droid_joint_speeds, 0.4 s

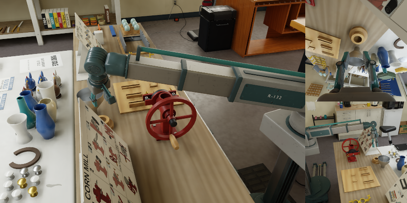R joints 25 99 152 152 -21 -91 -132, 727 -403 171, -3 -39 -92, 96 24 -14, 39. Torso joints 596. Base. Camera 860 478 771, -30 -76 -58, -93 38 -1

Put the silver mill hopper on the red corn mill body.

[0.24, -0.06, 0.087, 0.087, 0.38, 0.10, -0.36, 0.60, 0.000, 0.000, 0.000, 0.000]
